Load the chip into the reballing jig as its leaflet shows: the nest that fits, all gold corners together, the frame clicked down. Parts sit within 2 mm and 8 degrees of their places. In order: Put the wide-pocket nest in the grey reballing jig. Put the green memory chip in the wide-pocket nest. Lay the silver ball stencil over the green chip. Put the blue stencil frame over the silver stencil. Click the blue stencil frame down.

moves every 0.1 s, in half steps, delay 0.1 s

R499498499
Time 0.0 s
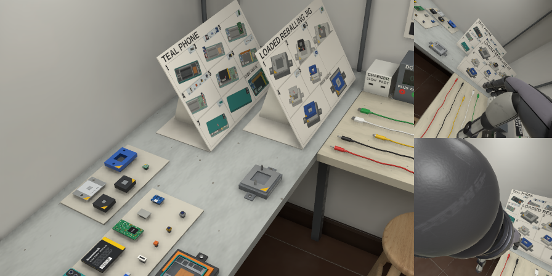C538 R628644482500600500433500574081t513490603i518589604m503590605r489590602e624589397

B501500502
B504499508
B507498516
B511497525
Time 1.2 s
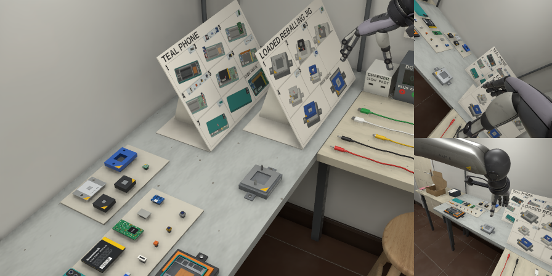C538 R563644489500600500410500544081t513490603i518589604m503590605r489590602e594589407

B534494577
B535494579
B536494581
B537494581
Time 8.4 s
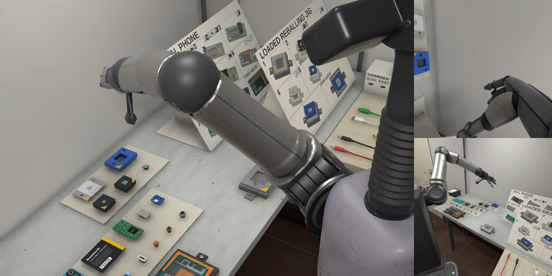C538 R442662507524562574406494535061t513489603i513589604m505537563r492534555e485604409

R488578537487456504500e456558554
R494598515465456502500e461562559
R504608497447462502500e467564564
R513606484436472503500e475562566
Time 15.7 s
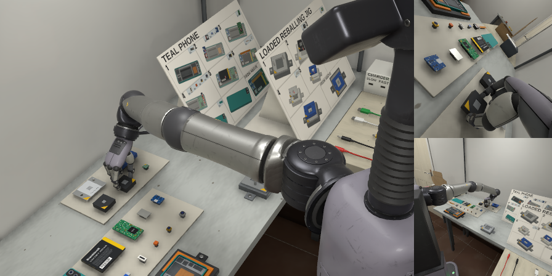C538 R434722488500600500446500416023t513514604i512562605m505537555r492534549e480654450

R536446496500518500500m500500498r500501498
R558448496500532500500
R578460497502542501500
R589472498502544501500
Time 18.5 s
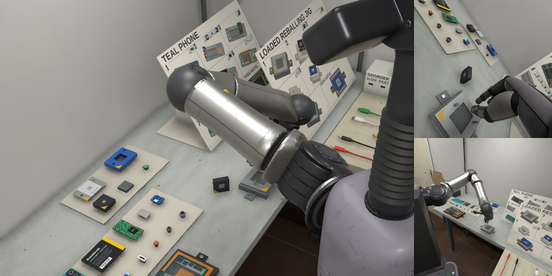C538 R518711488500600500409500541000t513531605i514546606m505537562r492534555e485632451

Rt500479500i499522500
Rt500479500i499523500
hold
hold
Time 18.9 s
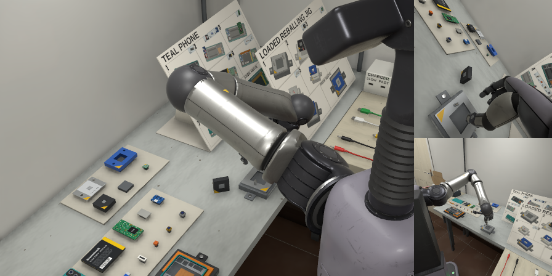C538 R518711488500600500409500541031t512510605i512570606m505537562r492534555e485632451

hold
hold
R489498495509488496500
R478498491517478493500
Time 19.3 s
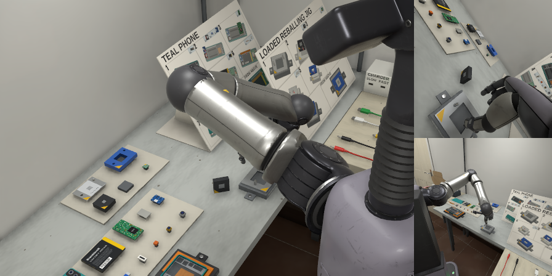C538 R518711488500600501408500540034t512507605i512571606m505537562r492534555e484632450

R463500488522470491500
R455500486522468491500
R449502485523466494500
R447504484522466496500
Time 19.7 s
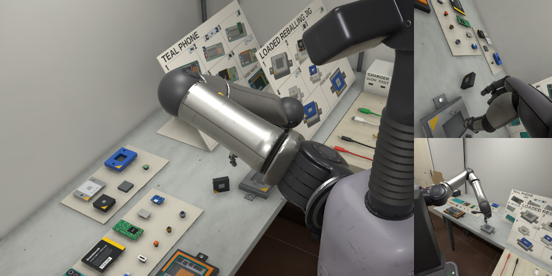C538 R511712486504599515402500522034t512507605i512571606m505537562r492534555e480630444

R449506485524466497500
R451508486526466498500
R455510486525466499500
R457510487524466501500
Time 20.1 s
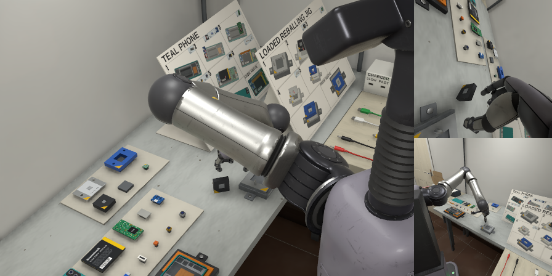C538 R501713484500595532400500498034t512507605i512571606m505537562r492534555e477629437

R465510489523466503500
R473508491523468503500
R483504494517478502500
hold
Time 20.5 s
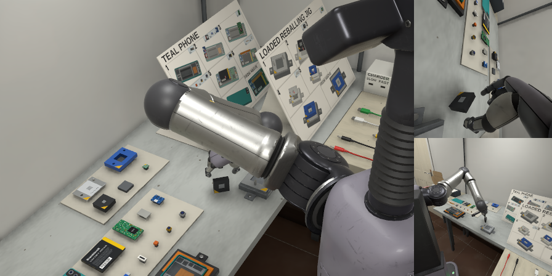C538 R496715483492590542402500482034t512507605i512571606m505537562r492534555e476631436

hold
hold
hold
R503512495512500504500
R503524490524500506500
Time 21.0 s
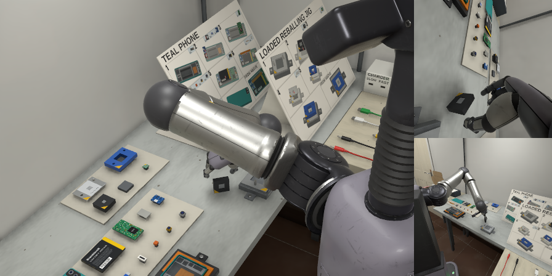C538 R496715483492590543402500481034t512507605i512571606m505537562r492534555e476631436

R504530488535500507500
R504530488538500506500
R505526491533500506500
R505524491529500506500
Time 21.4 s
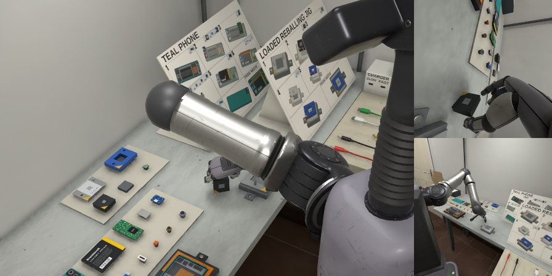C538 R496720482488579560402500481034t512507605i512571606m505537562r492534555e476634439

R503514495519500503500
hold
hold
hold
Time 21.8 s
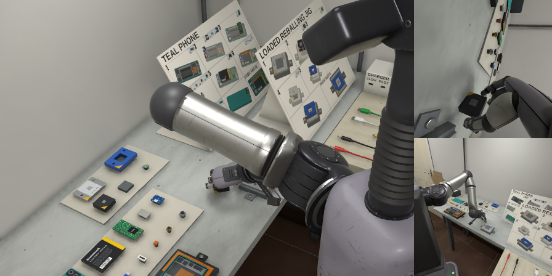C538 R497722482487572568402500481034t512507605i512571606m505537562r492534555e477636442

hold
hold
hold
R498500499
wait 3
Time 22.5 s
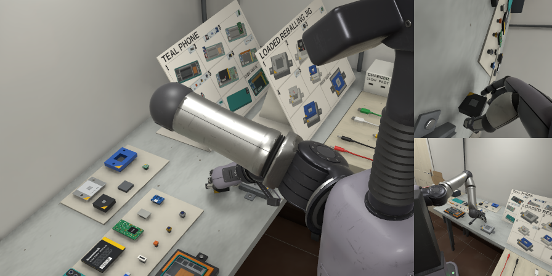C538 R496722482487572568402500481034t512507605i512571606m505537562r492534555e477636442

Rt500504500i500499500
Ri500498500
Rt500504500
Rt500504500i500497500
Rt500504500
Rt500504500i500496500
Rt500504500i500495500
Rt500504500i500494500
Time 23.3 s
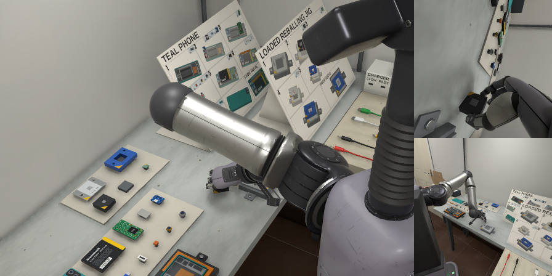C538 R496722482487572568402500481025t513514605i512567606m505537562r492534555e477636442

Rt500504500i500496500
Rt501504499i501494499
Rt501510498i502489498m500500497r500500498
Rt501515497i502485497
Rr500500497
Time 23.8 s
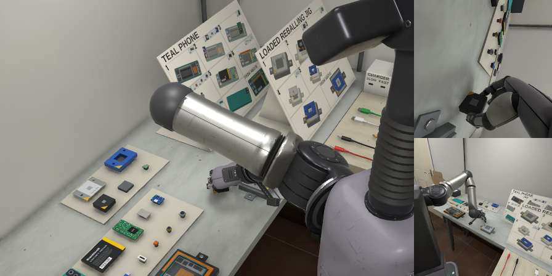C538 R496722482487572568402500481022t513516605i513563606m505537560r492534554e477636442

Rt501516497i501485497m500500497
Rr500500498
Rm500500497r500500498
hold
Rm500500497r500500498
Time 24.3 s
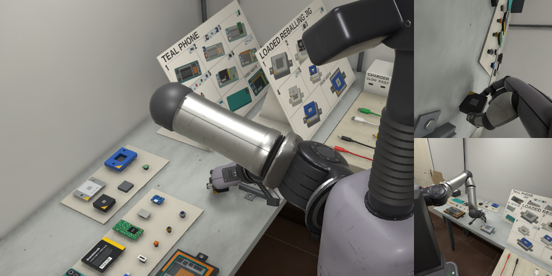C538 R496722482487572568402500481022t513516605i513563605m505537556r492534550e477636442

R501498498497500501500
R499492502485500499500m500500498r500500498
R499486506471500494500
R498484508460500491500m500501498r500501498
R500486509455500491500
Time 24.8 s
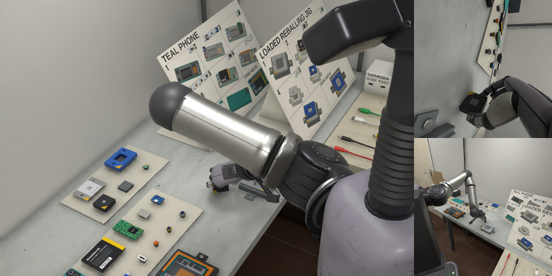C538 R496721483488580559402500481022t513516605i513563605m505537554r492534549e476634439

R499490511455500491500
R499494511455500491500
R499496511455500491500r500501499
R499498511455500491500
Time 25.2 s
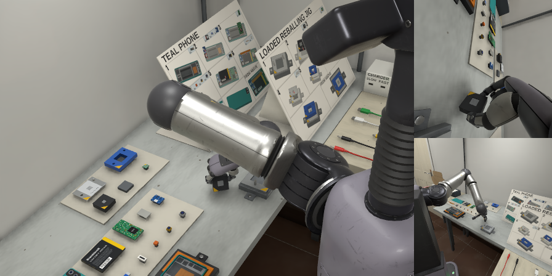C538 R496720484494594532402500480022t513516605i513563605m505538552r492535547e477633440

R499500511455500491500
R499500511455500491500
R499502511455500491500
R499502511455500491500
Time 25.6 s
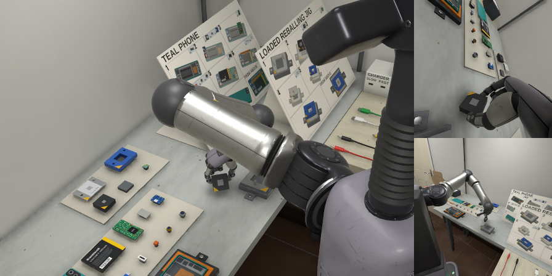C538 R496721485498600509402500480022t513516605i513563605m505538552r492536547e479635445

R499504511457500491500
R497504510456500493500
R497506510454500492500
R498508513455500491500
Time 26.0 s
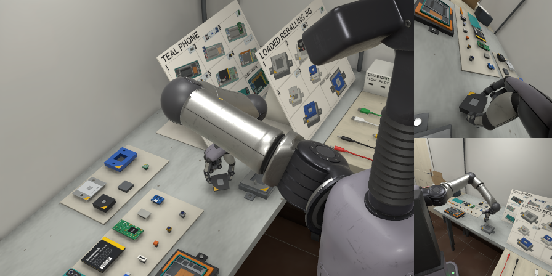C538 R496722486504598482402500480022t513516605i513563605m505538552r492536547e483639452

R498510513455500491500
R497510510457502491500
R498512508457502491500
R498512508457500491500
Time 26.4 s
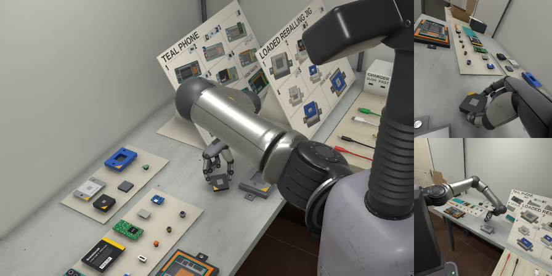C538 R495724488509589456402500481022t513516605i513563605m505538552r492536547e490645460

R499514511454500492500
R499514511457500491500
R499510506471502494500
hold
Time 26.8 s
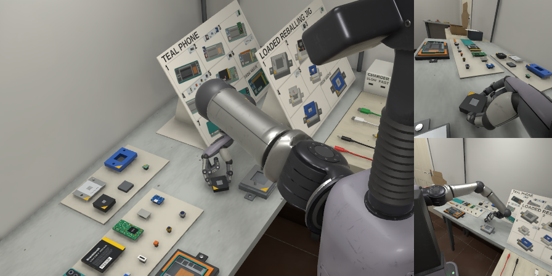C538 R495726489513573434402500480022t513516605i513563605m505538552r492536547e500651468

hold
hold
hold
R501502498
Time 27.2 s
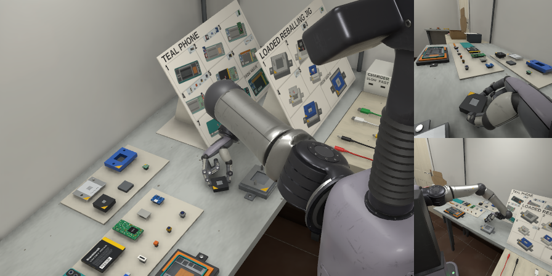C538 R495726489513571431402500481022t513516605i513563605m505538552r492536547e501652469

R501504498
R501504498
R499502497500498500500t500512498i501489498
R499502497t500504500i500496500
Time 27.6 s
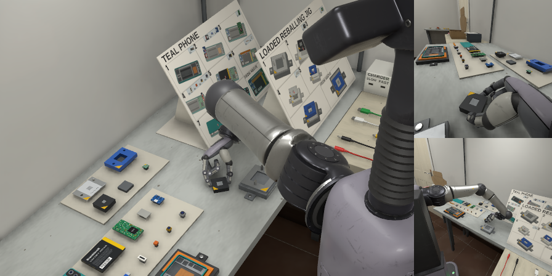C538 R495727489514571431402500481022t513516605i513563605m505538552r492536547e502652469

Rt500499500i500501500
Rt500498500i500502500
Rt500497500i500504500
Rt499496500i500505500
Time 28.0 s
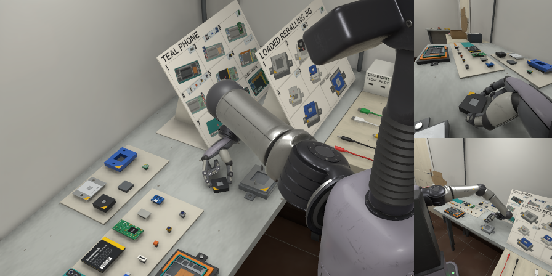C538 R495727489514571431402500480025t514514605i513565605m505538552r492536547e502652469

Rt499495500i500506500m500499504r500499504
Rt499495500i500506500m500498506
Rt498495499m500499506r500500505
Ri499503499m500500505r500499505
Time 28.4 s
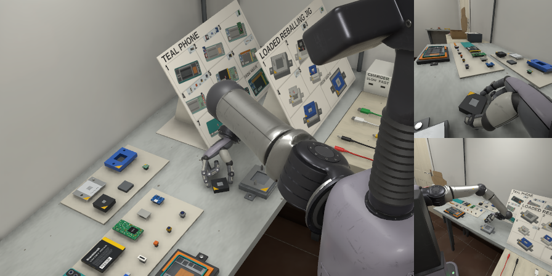C538 R495727489514571431402500480030t514510605i513570606m505536557r492535550e502652469

R501498498m500500504
R499492497506500501500t498498500m500500503r500499503
R500484496513502502500t498496500i499503500
R499476493521504504500t499498500i500501500
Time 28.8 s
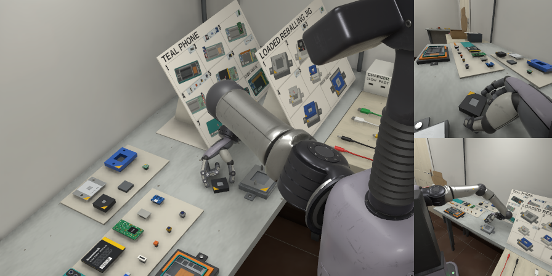C538 R495727489514572432402500480034t512507604i512572605m505536562r492534555e500651468

R500472491527508505500t501500500i500500501
R502476492527520505500e462462469
R504482493523530503500e469468473
R505488494520538501500i500499500e476470476
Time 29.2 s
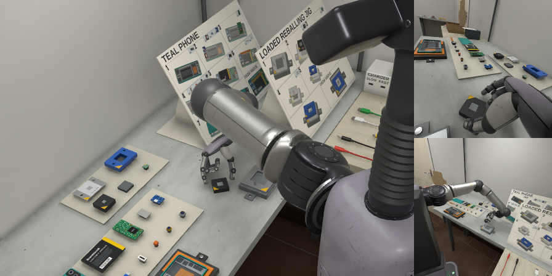C538 R495723489505583444400500491036t513506604i512572606m505536562r492534555e493646462

R505490494518540500500e476478476
R504490493516542499500
R504490493517542497500
R502490492515542497500
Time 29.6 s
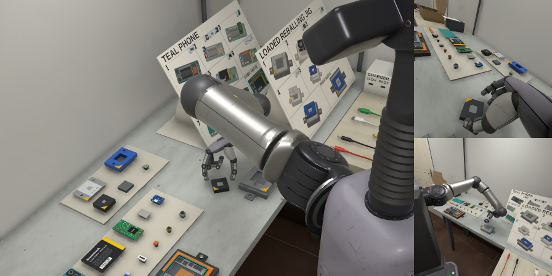C538 R495722488494588452401500513035t513506604i512572605m505536562r492534555e488641458

R502492492516542495500
R502492492516542495500
R502492492517542493500
R501492494515542492500
